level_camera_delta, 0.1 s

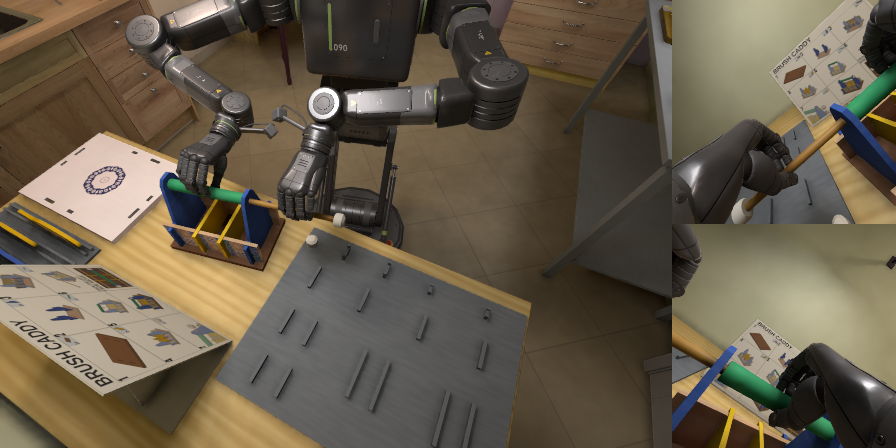R -296 530 445, -24 70 -67, -23 -71 -67, 20, tips 9 7 125, 20 41 115, 5 43 111, -10 43 111, -24 50 106. L -97 539 398, -10 95 -29, 41 31 86, 4, tips 15 -26 127, 21 -46 119, 5 -44 115, -11 -42 111, -26 -53 107. Base. Camera 720, -1 82 57, 100 1 0

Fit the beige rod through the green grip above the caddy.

R500500500500500500485t499518499i500495496m500494495r500498499l500500500 L491499503500500500496t502476494i499507496m501506496r500500500l501500500
